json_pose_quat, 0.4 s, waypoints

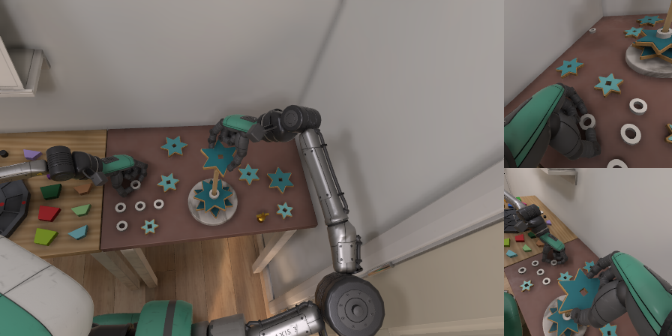R 491 -287 1046, -26 31 -91, 78 63 0, 38, tips 17 9 125, 15 80 125, 6 45 63, -10 42 56, -22 42 51. L 510 -63 820, -23 -33 -92, -82 57 0, 15, tips 17 -26 107, 17 -67 108, 6 -43 74, -10 -40 66, -22 -39 60. Base. Camera 103 -249 1667, 49 -15 -86, -3 -99 15
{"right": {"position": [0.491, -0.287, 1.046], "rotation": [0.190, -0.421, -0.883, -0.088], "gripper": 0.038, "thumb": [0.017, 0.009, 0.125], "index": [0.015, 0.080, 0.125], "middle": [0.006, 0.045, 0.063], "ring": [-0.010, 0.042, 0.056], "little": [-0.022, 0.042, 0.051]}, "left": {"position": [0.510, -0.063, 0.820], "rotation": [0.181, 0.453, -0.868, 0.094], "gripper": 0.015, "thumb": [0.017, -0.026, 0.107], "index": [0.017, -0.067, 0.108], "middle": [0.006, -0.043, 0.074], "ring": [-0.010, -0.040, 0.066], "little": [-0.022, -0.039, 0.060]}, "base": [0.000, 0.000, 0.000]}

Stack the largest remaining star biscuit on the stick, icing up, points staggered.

{"right": {"position": [0.470, -0.281, 1.041], "rotation": [0.191, -0.421, -0.883, -0.088], "gripper": 0.023, "thumb": [0.018, 0.023, 0.124], "index": [0.016, 0.067, 0.124], "ring": [-0.010, 0.043, 0.056], "little": [-0.021, 0.041, 0.052]}, "left": {"position": [0.509, -0.064, 0.817], "rotation": [0.181, 0.457, -0.866, 0.094], "thumb": [0.016, -0.024, 0.105], "index": [0.018, -0.062, 0.106], "middle": [0.006, -0.043, 0.072], "ring": [-0.010, -0.040, 0.064], "little": [-0.021, -0.040, 0.058]}}
